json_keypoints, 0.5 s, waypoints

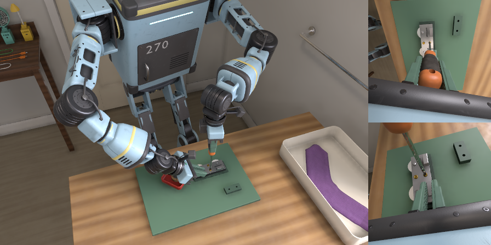R 490 -88 46, 15 75 -65, 98 -19 0, 10. L 491 -54 184, -1 1 -100, 89 -46 -1, 31. Base. Camera 993 -451 942, -61 35 -72, 51 86 -1
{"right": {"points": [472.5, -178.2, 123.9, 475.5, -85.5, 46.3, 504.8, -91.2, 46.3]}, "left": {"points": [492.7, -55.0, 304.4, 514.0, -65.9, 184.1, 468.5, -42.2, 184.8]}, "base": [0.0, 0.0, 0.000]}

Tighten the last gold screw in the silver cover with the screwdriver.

{"right": {"points": [472.9, -178.2, 123.9, 480.7, -86.4, 46.3, 500.3, -90.3, 46.2]}, "left": {"points": [491.9, -51.8, 302.4, 494.0, -60.9, 182.3, 487.3, -41.9, 182.5]}, "base": [0.0, -0.1, 0.000]}
